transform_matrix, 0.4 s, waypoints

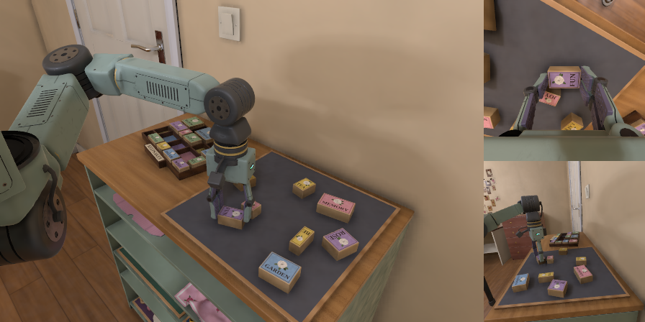R 544 -154 44, 0 0 -100, -18 98 0, 55. Base. Camera 107 -429 494, 73 42 -53, 50 -87 0
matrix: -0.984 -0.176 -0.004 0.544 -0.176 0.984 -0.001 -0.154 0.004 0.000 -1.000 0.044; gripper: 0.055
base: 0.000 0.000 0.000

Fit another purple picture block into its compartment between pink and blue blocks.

matrix: -0.976 -0.219 -0.002 0.553 -0.219 0.976 -0.002 -0.147 0.002 -0.001 -1.000 0.084; gripper: 0.045
